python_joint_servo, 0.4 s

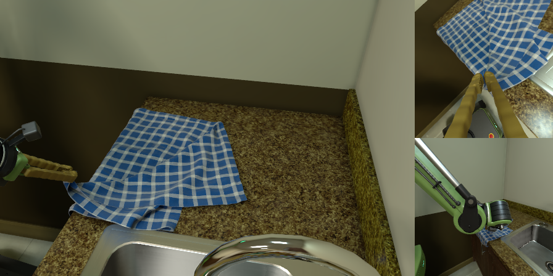R joints 18 14 143 44 92 -77, 562 19 1022, 16 67 -73, 89 -42 -20, 2. Torso joints 269. Camera 1025 -463 1555, -24 77 -59, 95 30 0
arm.servo_j([0.312, 0.238, 2.493, 0.762, 1.614, -1.350])
arm.gripper.move(0.002)
torso.move(0.269)

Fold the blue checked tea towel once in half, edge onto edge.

arm.servo_j([0.343, 0.343, 2.684, 0.759, 1.683, -1.369])
arm.gripper.move(0.000)
